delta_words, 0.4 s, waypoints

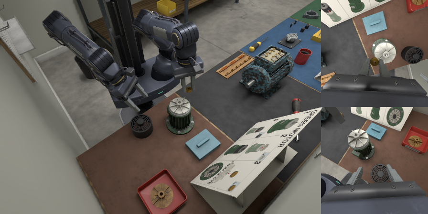R -136 610 518, 50 84 -18, -34 0 -94, 70. L 63 579 552, 6 99 -10, -97 4 -23, 25. Base. Camera 795, -7 78 62, 100 9 0

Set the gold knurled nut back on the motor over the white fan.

R left 44 down 61 near 5 cw 8 tipleft 1 L left 39 down 25 near 23 tipaway 6 tipleft 4 close 8 B500500500
